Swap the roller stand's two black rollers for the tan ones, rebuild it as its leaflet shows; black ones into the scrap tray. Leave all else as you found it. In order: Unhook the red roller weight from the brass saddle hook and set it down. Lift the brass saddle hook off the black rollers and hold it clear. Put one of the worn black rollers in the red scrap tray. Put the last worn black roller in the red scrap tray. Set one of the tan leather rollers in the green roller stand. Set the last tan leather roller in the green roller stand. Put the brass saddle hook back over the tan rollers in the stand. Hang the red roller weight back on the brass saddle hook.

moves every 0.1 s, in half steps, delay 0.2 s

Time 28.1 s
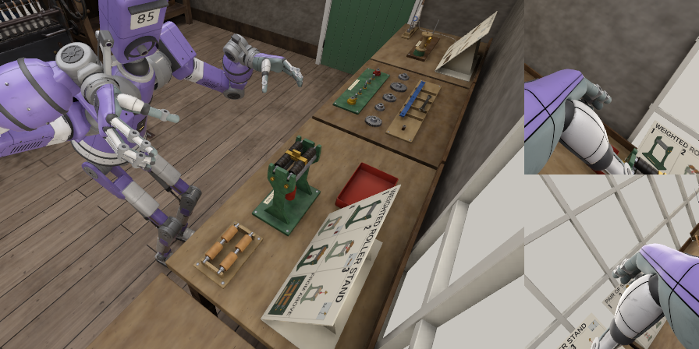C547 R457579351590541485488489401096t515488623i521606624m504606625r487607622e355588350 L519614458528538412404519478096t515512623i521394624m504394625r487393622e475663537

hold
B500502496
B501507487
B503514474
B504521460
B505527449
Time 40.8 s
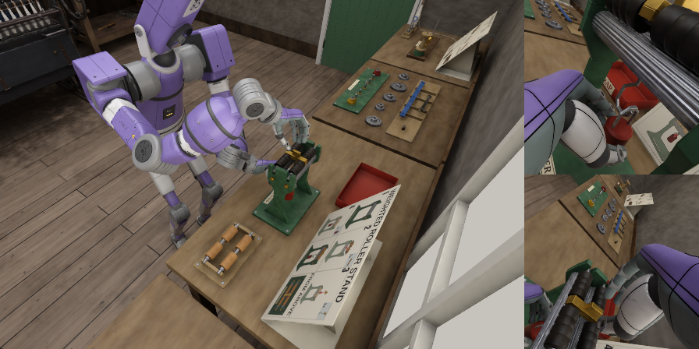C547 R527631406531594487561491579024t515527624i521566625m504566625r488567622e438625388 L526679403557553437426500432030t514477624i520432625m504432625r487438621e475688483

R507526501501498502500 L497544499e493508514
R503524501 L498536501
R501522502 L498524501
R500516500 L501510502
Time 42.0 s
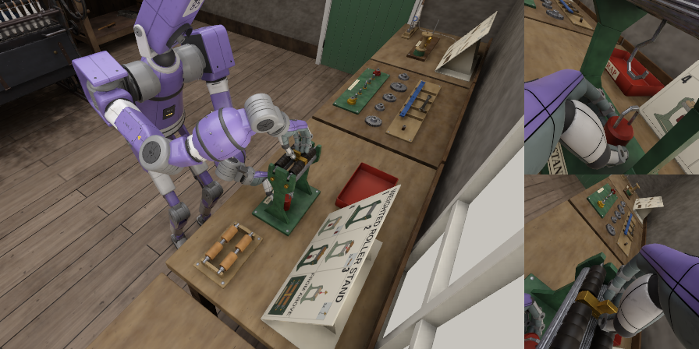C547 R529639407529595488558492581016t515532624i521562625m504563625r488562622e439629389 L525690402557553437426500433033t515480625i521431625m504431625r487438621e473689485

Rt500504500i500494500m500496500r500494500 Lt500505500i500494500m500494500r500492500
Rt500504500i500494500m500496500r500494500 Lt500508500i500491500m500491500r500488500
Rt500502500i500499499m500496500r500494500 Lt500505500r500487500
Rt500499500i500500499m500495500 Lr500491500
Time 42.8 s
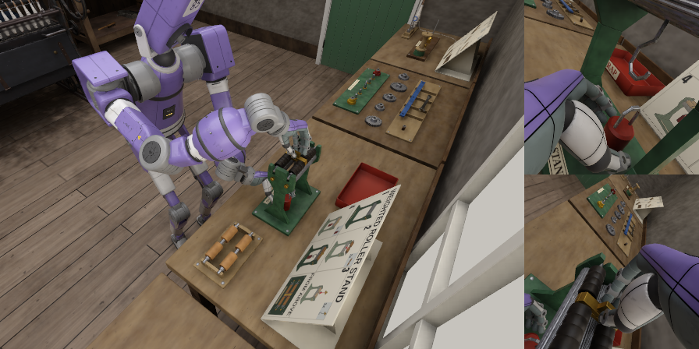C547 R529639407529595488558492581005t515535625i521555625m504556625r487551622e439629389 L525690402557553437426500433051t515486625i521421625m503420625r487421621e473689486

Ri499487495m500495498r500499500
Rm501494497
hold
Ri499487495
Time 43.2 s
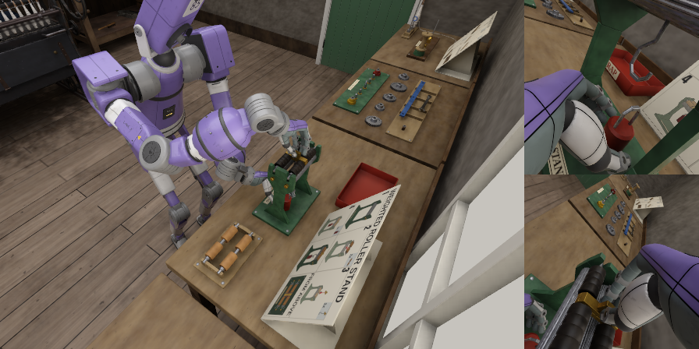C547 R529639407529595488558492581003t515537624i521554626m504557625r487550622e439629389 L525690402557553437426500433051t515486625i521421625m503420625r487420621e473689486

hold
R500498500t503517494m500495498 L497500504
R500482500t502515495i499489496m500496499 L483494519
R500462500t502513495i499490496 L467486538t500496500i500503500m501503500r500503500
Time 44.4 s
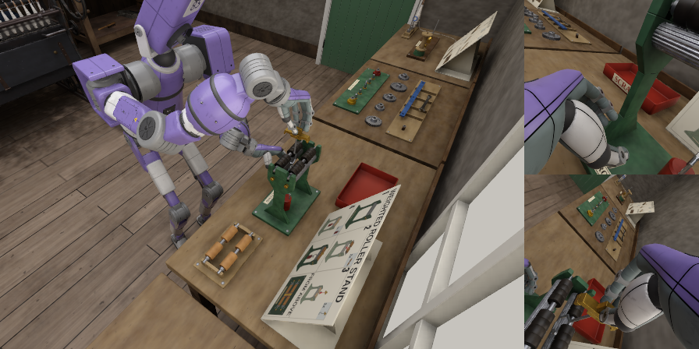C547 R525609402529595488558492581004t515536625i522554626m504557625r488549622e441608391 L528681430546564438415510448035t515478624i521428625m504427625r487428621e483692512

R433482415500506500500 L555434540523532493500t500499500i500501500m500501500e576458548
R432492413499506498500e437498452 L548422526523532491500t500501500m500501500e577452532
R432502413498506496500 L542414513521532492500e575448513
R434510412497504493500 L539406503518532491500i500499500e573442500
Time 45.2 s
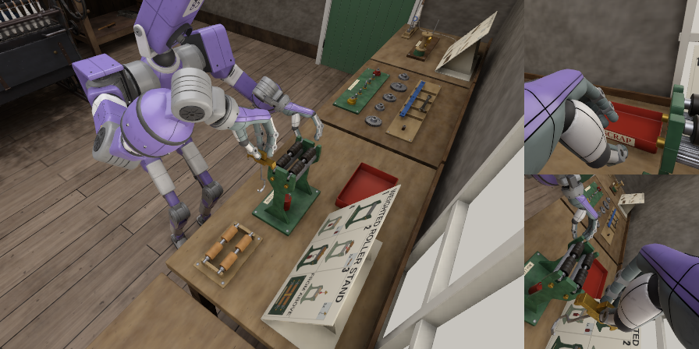C547 R499608367535592484562490578004t515536625i522554626m504557625r488549622e418611375 L547649440526579444404530497033t515477624i521429625m504429625r487428621e513670522

R447540412493498486500 L505426478520532491500
R448544414494498487500 L487442468521532488500
R449542416494498487500 L467462454521530488500
R450540420494498487500 L448476443523528489500
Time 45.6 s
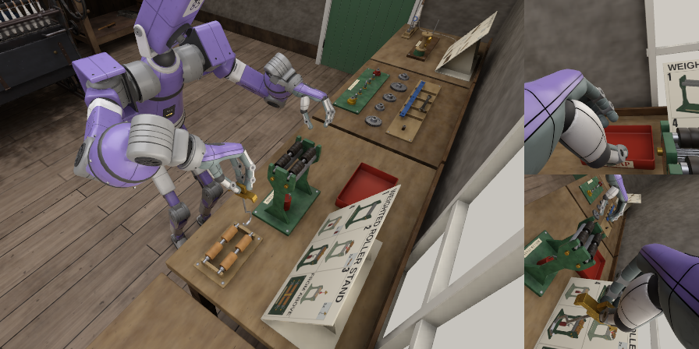C547 R488617348545587480560487579004t515536625i522554626m504557625r488549622e407618370 L548634435520585451409535524033t515477624i521429625m504429625r487428621e523658516

R459532433495498489500 L431492431525526488500
R469526448496498491500 L419502423525526488500
R484512472 L416510422523524489500
L421512427520520491500
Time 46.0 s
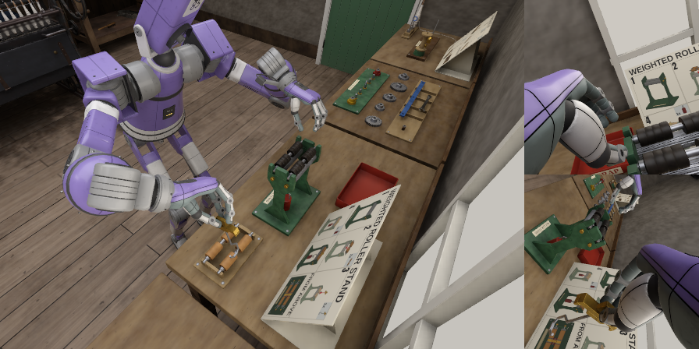C547 R480624334552582478557485581004t515536625i522554626m504557625r488549622e401621369 L535632422519591463420536547033t515477624i521429625m504429625r487428621e525652500

L437516437513514494500e485490436
L457518452505506497500e487496460
L478514473
hold
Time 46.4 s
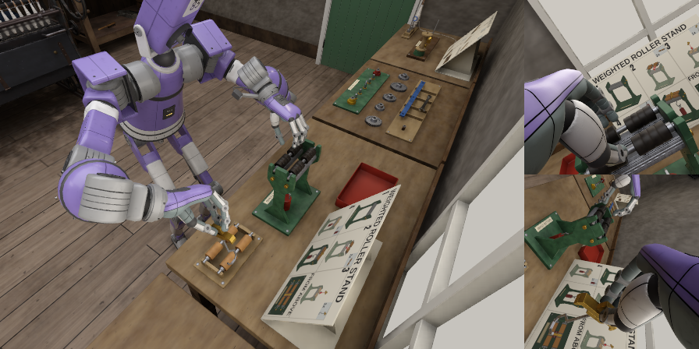C547 R479624333553582478557485581004t515536625i522554626m504557625r488549622e401621369 L522635409521593471427535559033t515477624i521429625m504429625r487428621e522649486

hold
hold
L504514500
L507526497
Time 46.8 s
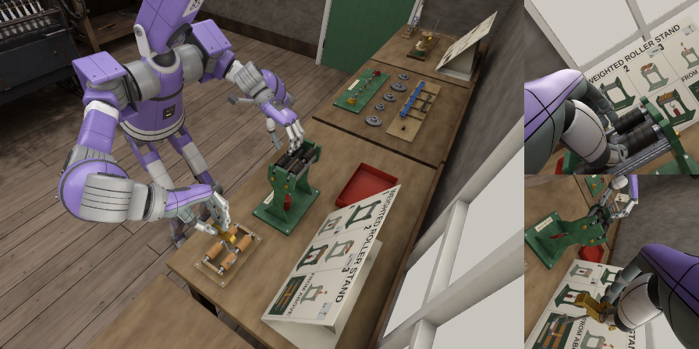C547 R479624333552582478557485581004t515536625i522554626m504557625r488549622e401621369 L521636408520593471427534559033t515477624i521429625m504429625r487428621e522649485

L507534497
L507532497
L507532497
L507530497
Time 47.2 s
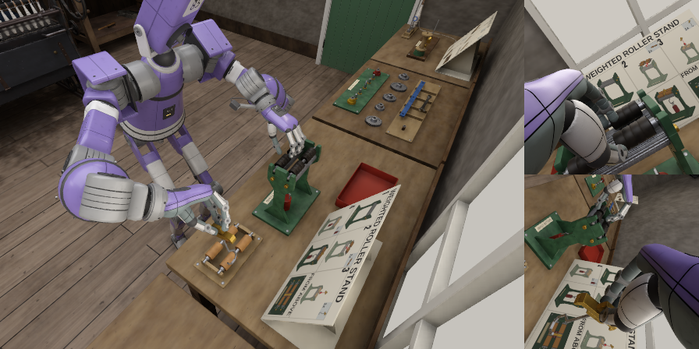C547 R479624333552582478557485581004t515536625i522554626m504557625r488549622e401621369 L522642407520593471427534559033t515477624i521429625m504429625r487428621e521653488

L504520498
hold
hold
Rt503509497m500498500 Lt500498500i500502500m500503500r500502500
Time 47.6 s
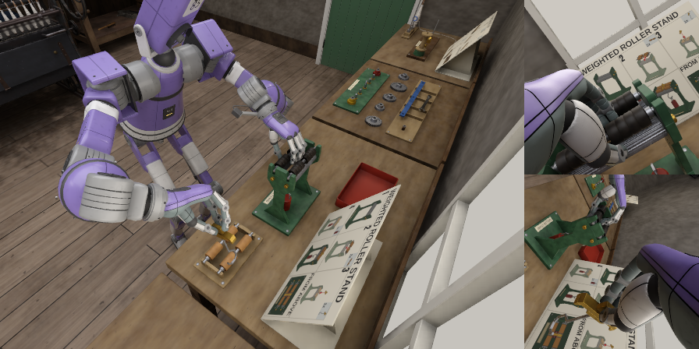C547 R479624333552582478557485581004t515536625i522554626m504557625r488549622e401621369 L523646407520593471427534559033t515477624i521429625m504429625r487428621e521655490

Lt500495500i500504500m500505500r500505500
Li500504500
Lt500496500i500505500m500505500r500505500
Lt500501500i500505500m500505500r500505500
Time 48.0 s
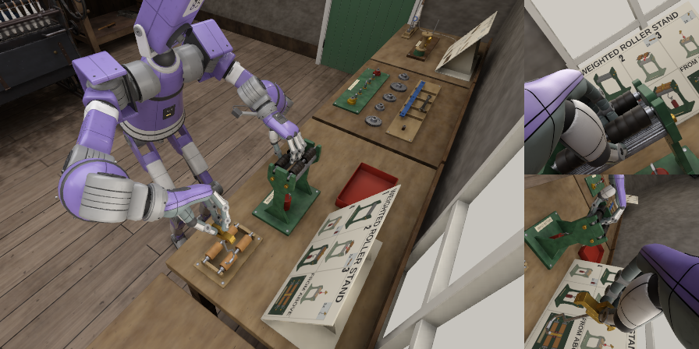C547 R479624333552582478557485581005t516536625i522554626m504556626r488549622e401621369 L523646407520593471427534559026t515474624i521432625m504433625r487432621e521655490

Lt500501500i500505500m500505500r500505500
Li500499500m500505500r500505500
Lm500505500r500505500
Lm500505500r500499500
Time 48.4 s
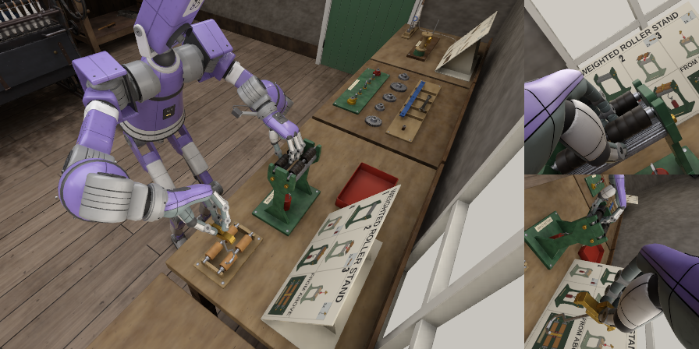C547 R479624333552582478557485581005t516536625i522554626m504556626r488549622e401621369 L523646407520593470427535559023t515475625i521435626m504439625r487437622e521655490

Lt500495499i500504499m500501499r500501500
Lt501486497i500509498m500502498r501503499
Lt501482495i500511497m500503497r501503499
L500496500m500504498r500503499
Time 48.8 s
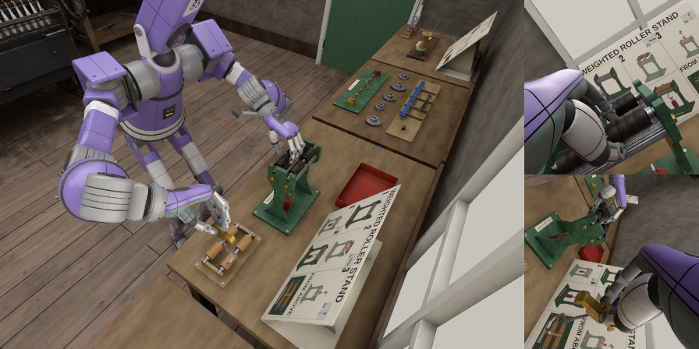C547 R479624333552582478557485581005t516536625i522554626m504556626r488549622e401621369 L523646407520593471427534559020t515473624i521435625m504440625r487438622e521655490

L500484500
L500468500t501485496i499510497m500501500r500504499
L498454501t501484495i499511497
Rt501509498m500498499 L499442503t501481494i500512496m500501500r501505498
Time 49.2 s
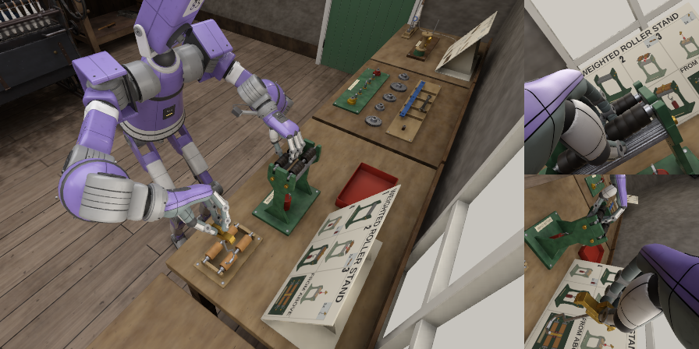C547 R479624333552582478557485581005t516536625i522554626m504556626r488549622e401621369 L523643407520593471427534559017t516472624i521436625m504443624r487438622e521654489

L504432503t501479493i500513496
L513432505t501478493i500514496m500502500
L543454515501498502500e518466509
L573480527502496504500e523482538
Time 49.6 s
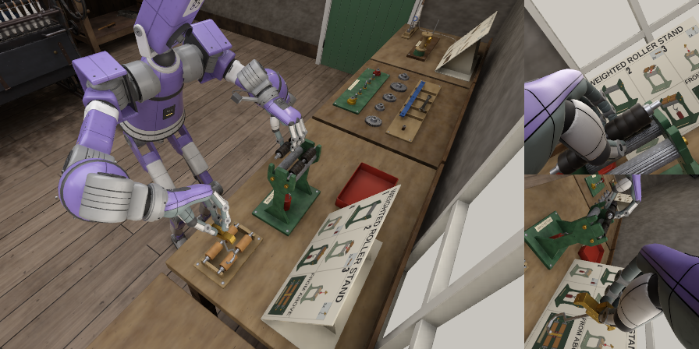C547 R479624333552582478557485581005t515536625i522554626m504556626r488549622e401621369 L524631407520593470427534559017t516471624i521436625m504444624r488438622e522646484

L594500535504494503500
L599510535504494503500
L602516533502494504500
L602524529501492502500
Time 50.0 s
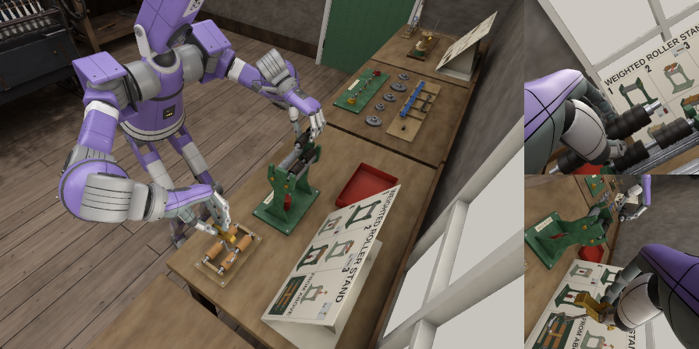C547 R479624333552582478557485581005t515536625i522554626m504556626r488549622e401621369 L541629413519594473424531557016t516471624i521436625m504444624r488438622e527644493

L598534520501494502500
L596544512501494502500t500479493m501500500
L589554502501494502500
L586562494
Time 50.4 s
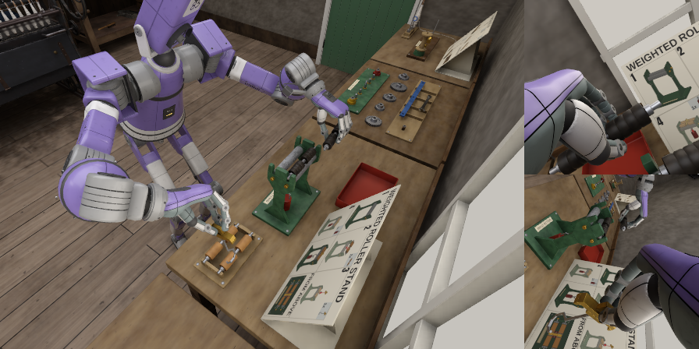C547 R479624333552582478557485581005t515536625i522554626m504556626r488549622e401621369 L562636418517595475421529554016t516471624i521436625m504444624r488438622e528646501

L579566489502496499500
L576570483502496499500
L575574480500496500500
L575574480500496500500
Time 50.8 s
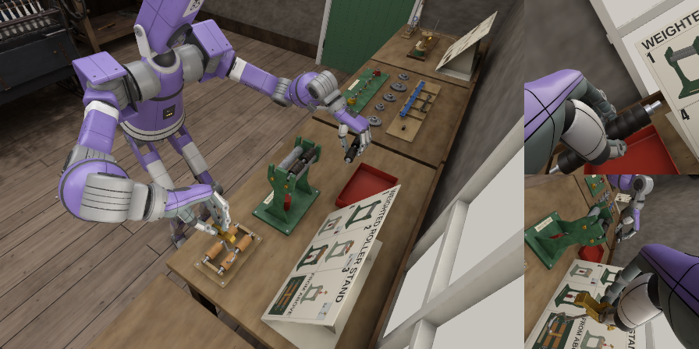C547 R479624333552582477557486581005t515536625i522554626m504556626r488549622e401621369 L580650416517596477419527552017t516471624i521436625m505444624r488438622e527649500

L575574480
L572574479500498500500
L564574481500498500500i499515495m500499500
L552576484
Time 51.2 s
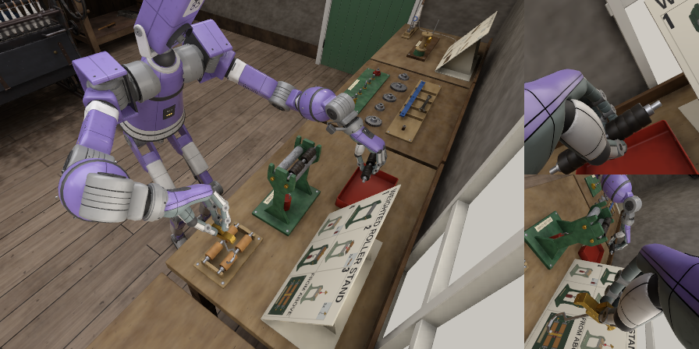C547 R479624333552582477557486581005t515536625i522554626m504556626r488549622e401621369 L596666412517596477418526550017t516471624i521436625m505444624r488438622e525649494

L531568490499498498500
L511554495
L501532497
L499510498
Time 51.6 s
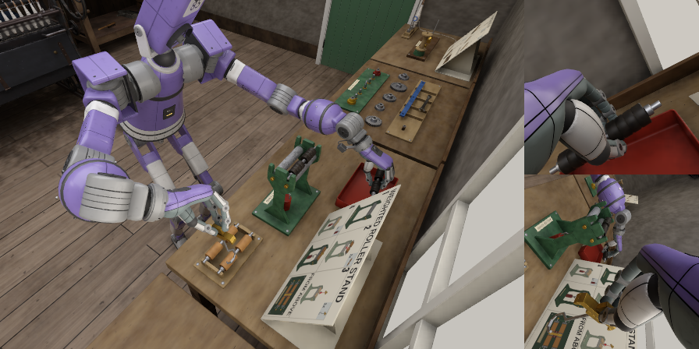C547 R479624333552582477557486581005t515536625i522554626m504556626r488549622e401621369 L603681410517596477417526549017t516471624i521436625m505444624r488438622e523648487

hold
hold
hold
hold
L497520499504500498500
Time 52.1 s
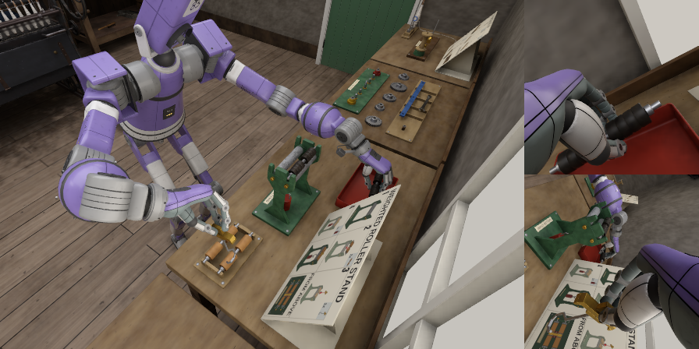C547 R479624333552582478557485581005t515536625i522554626m504556626r488549622e401621369 L603682410517596477417527549017t516471624i521436625m505444624r488438622e523649487

L497544499507502497500t499479493m500499501
L497558499507502497500
L500552500504500498500
L498542501
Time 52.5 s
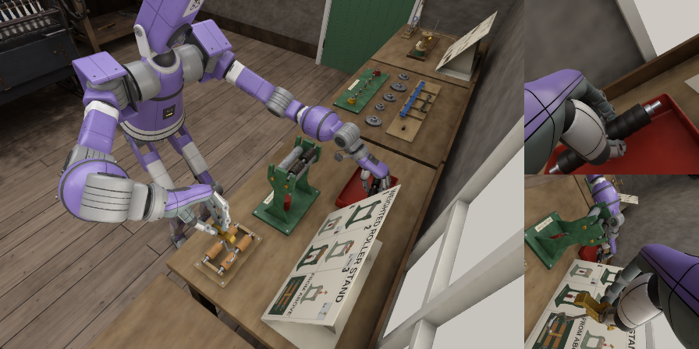C547 R479624333552582478557485581005t515536625i522554626m504556626r488549622e401621369 L603690410519596480418526551017t515471624i521436625m505443624r488437622e522650485

L498530501t500484495i499511496r500504498
L500516500t500495499i500504499r500502499
Lt500501500i500499500r500499500
Lt500501500i500499500m500498500r500499500
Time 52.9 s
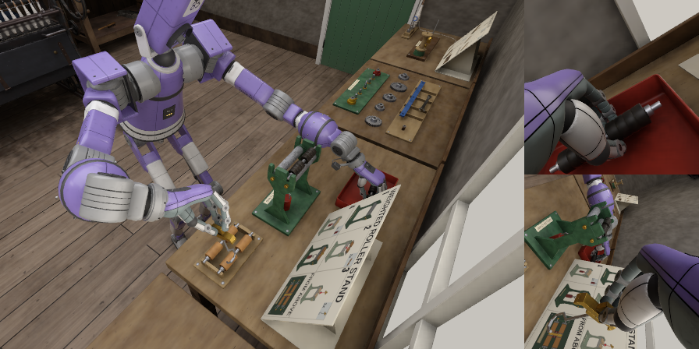C547 R479624333552582478557485581005t515536625i522554626m504556626r488549622e401621369 L603697410519596481418526550017t515472624i521435625m505443625r487437622e520651484

Lt500501500i500498500m500497500r500498500
Lt500501500i500498500m500496500r500498500
Lt500502499i500497500m500496500r500497500
hold
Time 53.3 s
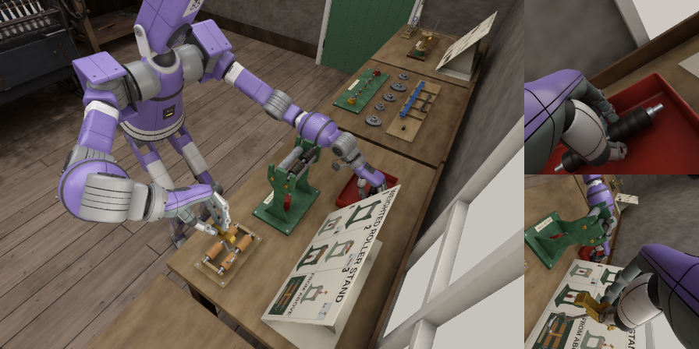C547 R479624333552582478557485581005t515536625i522554626m504556626r488549622e401621369 L603697410519596481418526550023t516474624i521433625m505441625r487434622e520651483

Lt500501500i500499500m500496500r500497500
Lt500499501i500501500m500494501r500499500
Li500501500
hold
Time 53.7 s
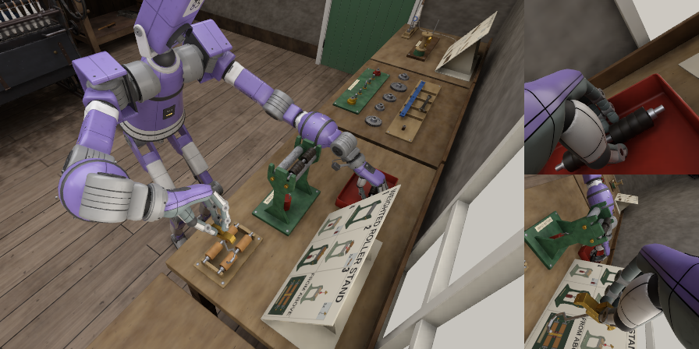C547 R479624333552582478557485581005t515536625i522554626m504556626r488549622e401621369 L603697410519596481418526550027t515476624i521431626m504436625r487431622e520651483

hold
L500472500
L498444501t500502500i500498500m500497500r500498500e514488520
L494422505500502500500i500497500r500497500e519488531
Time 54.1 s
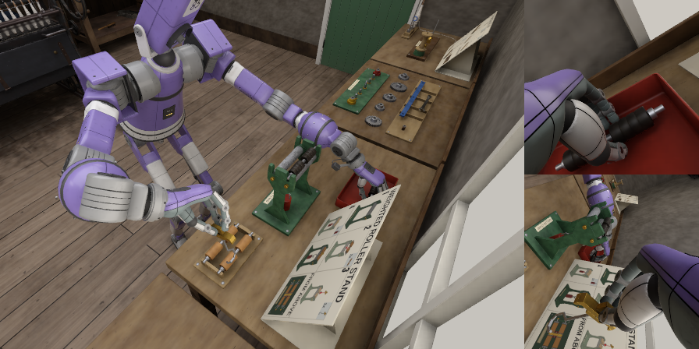C547 R479624333552582478557485581005t515536625i522554626m504556626r488549622e401621369 L603695410519596481418526550027t516475625i521432625m504433626r487432622e520651484

L485420510499504503500
L468410517496506502500t500501500
L455406526495508503500
L447406532495510504500
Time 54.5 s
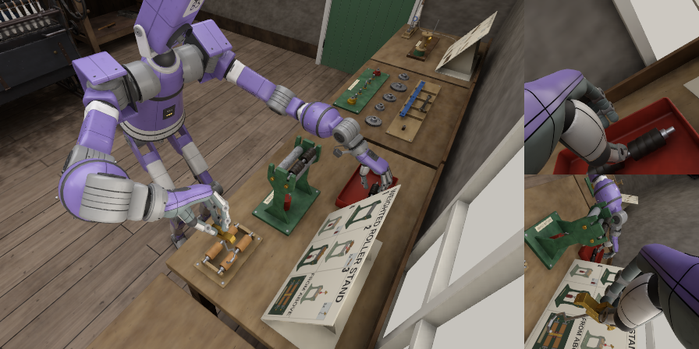C547 R479624333552582478557485581005t515536625i522554626m504556626r488549622e401621369 L600678412518596479419526552032t515476625i521429626m504430626r487429622e524650492

L446404530494510505500
L446404530494510505500
L446404530495510504500
L441404526495510504500
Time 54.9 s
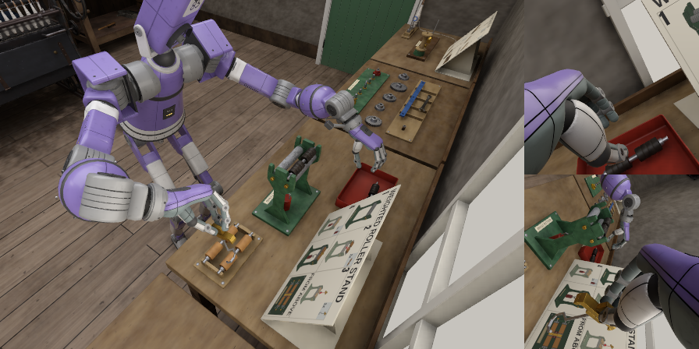C547 R479624333552582478557485581005t515536625i522554626m504556626r488549622e401621369 L588658418514596474422527556032t515477625i521429626m504430626r487429622e527649503

L436408519495508504500e512472521
L424416508496508502500
L412428496497506499500
L403448478496504497500
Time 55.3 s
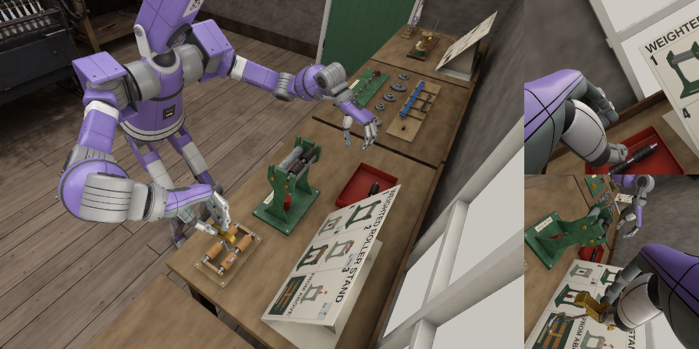C547 R479624333552582478557485581005t515536625i522554626m504556626r488549622e401621369 L575639422511595471425527560032t515477625i521429626m504430626r487429622e529645508

L398464462498502496500
L398486449500500496500
L399498442499498494500
L400506439501498493500
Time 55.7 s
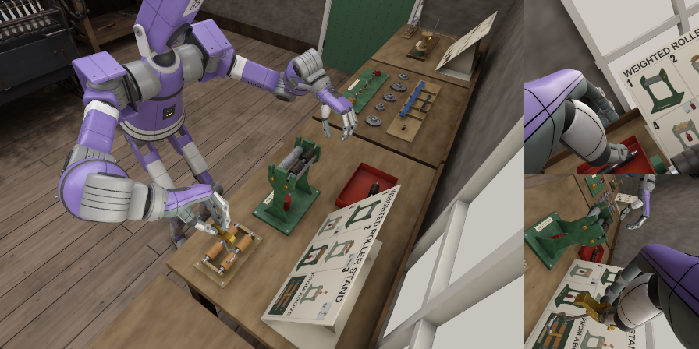C547 R479624333552582478557485581005t515536625i522554626m504556626r488549622e401621369 L554631416514594469427531560032t515477625i521429626m504430626r487429622e528644501

L403508440501496493500
L420516449501498493500
L444526462500498496500e484510466
L473540475e490516489
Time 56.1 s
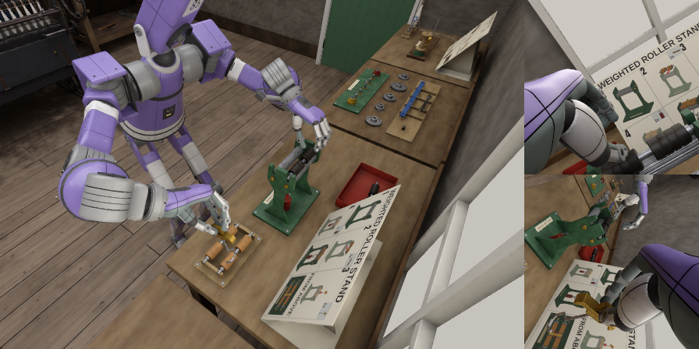C547 R479624333552582478557485581005t515536625i522554626m504556626r488549622e401621369 L535633404520593470427535559032t515477625i521429626m504430626r487429622e524646488

L493548486
L505550491
L506544495
L505528497
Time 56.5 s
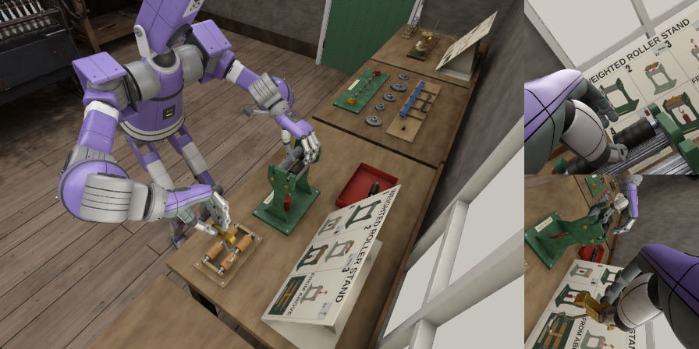C547 R479624333552582478557485581005t515536625i522554626m504556626r488549622e401621369 L532642400521593470427535558032t515477625i521429626m504430626r487429622e522650487

hold
L500500500
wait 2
L501500502499500498500
Lt500496500i500503500m500503500r500504500
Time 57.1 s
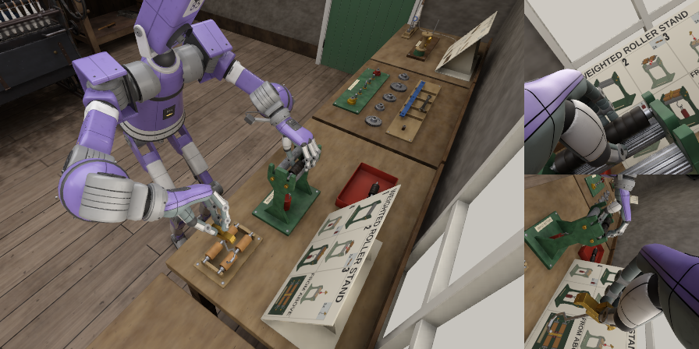C547 R479624333552582478557485581005t515536625i522554626m504556626r488549622e401621369 L532646400521593470427535559032t515477625i521429626m504430626r487429622e522652489

Lt500494500i500505500m500505500r500506500
Lt500494500i500506500m500505500r500506500
Lt500499500i500506500m500506500r500506500
Li500501500m500506500r500506500
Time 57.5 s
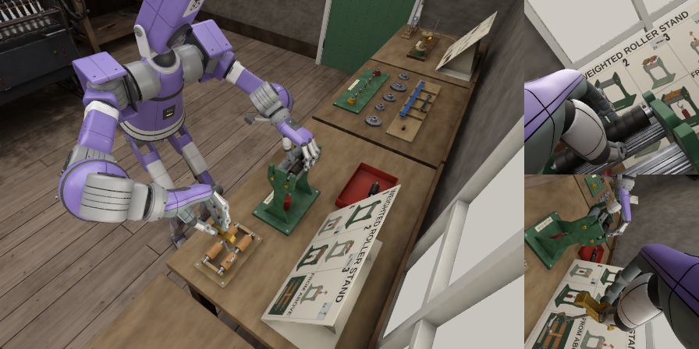C547 R479624333552582478557485581005t515536625i522554626m504556626r488549622e401621369 L532646400521593470427536558025t515473625i521433626m504434626r487434622e522652489

Lm500506500r500506500
Lt500497499i500502499m500501499r500502499
Lt500488497i500507498m500502498r500503499
Lt501480494i500512497m500504497r501504498
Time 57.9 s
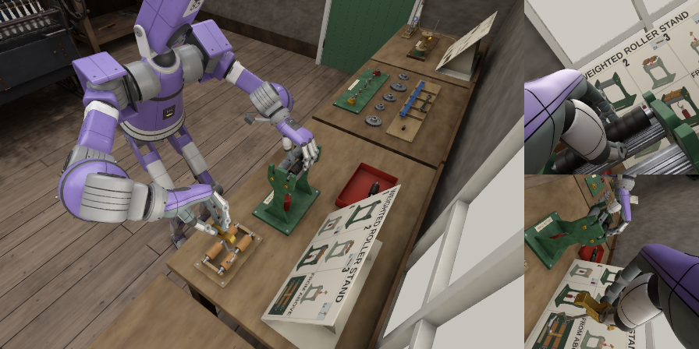C547 R479624333552582478557485581005t515536625i522554626m504556626r488549622e401621369 L532646400521593470427536558023t515474625i521434626m504438626r487438623e522652489

Lt502474492i499514496m500506498
L499496503m500506498
L498482501t502476492
L500466500
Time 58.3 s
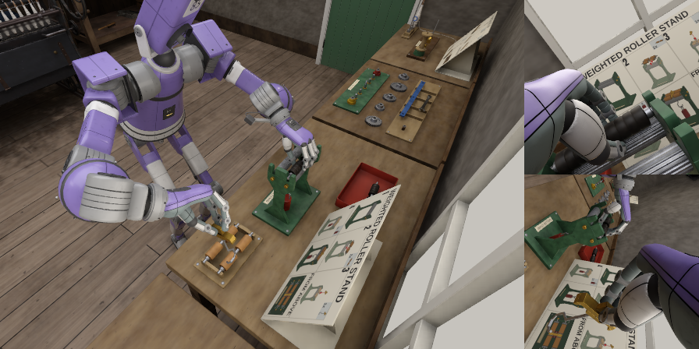C547 R479624333552582478557485581005t515536625i522554626m504556626r488549622e401621369 L532646400521593470427536558019t515472624i521436625m504439625r488438622e522653489

L498450501
L501438502
L508432503501500502500
L520432506503498505500
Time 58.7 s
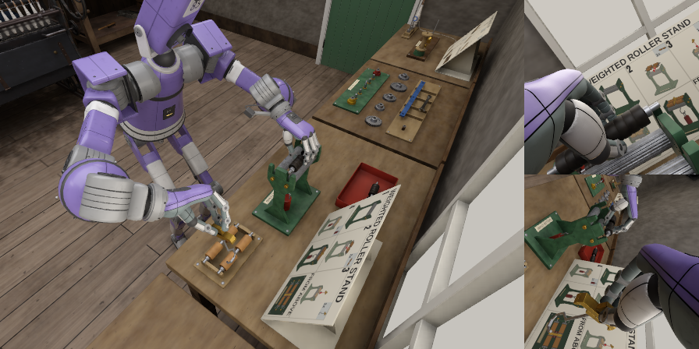C547 R479624333552582478557485581005t515536625i522554626m504556626r488549622e401621369 L532637400521593470427536558019t516471624i520436625m504439625r488438622e523648486

L554460516504496513500e514462502
L587494525507492523500e517476521
L608518531508490527500e515484526
L610526531508488527500e512486521
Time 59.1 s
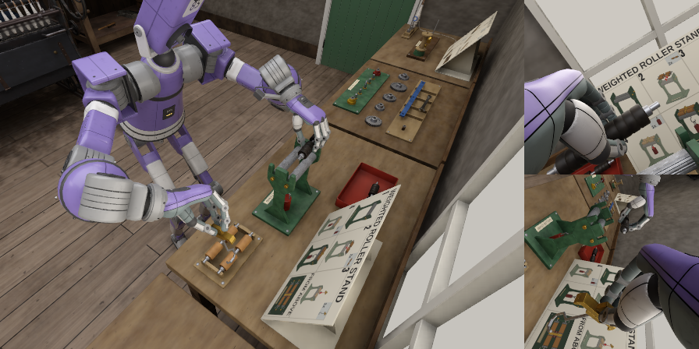C547 R479624333552582478557485581005t515536625i522554626m504556626r488549622e401621369 L542629403513595473422527557019t516471624i520436625m504439625r488439622e525640485

L604534528507490523500t500477492i500514495e510486517
L601548527507490519500
L594560524506490513500
L583574520505492506500
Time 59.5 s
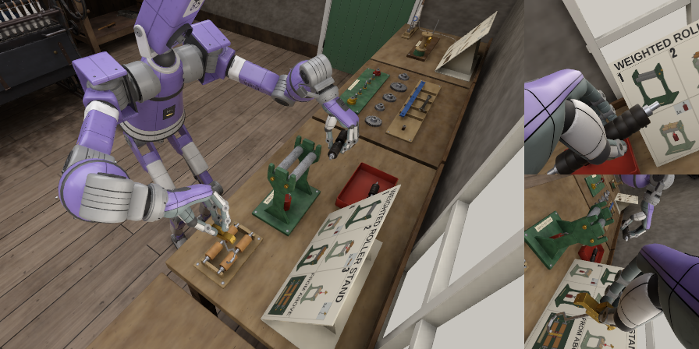C547 R479624333552582478557485581005t515536625i522554626m504556626r488549622e401621369 L564637409497598479415509552019t516471624i521436625m504439625r488438622e527638489

L570582516506494499500
L561592511505494493500
L558598510505494491500
L553598510504496489500
